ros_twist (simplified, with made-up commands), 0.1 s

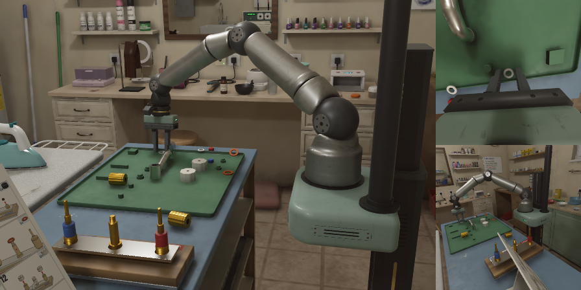R 623 -248 19, 0 14 -99, 100 -6 0, 31. Base. Camera 48 1176 538, 24 -92 -32, -97 -24 -3

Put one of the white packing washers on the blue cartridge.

twist: {linear: {x: 0.000, y: -0.003, z: -0.004}, angular: {x: 0.00, y: 0.00, z: 0.00}}
gripper: {position: 0.028}
cmd_vel: {linear: {x: 0.000, y: 0.000}, angular: {z: 0.00}}
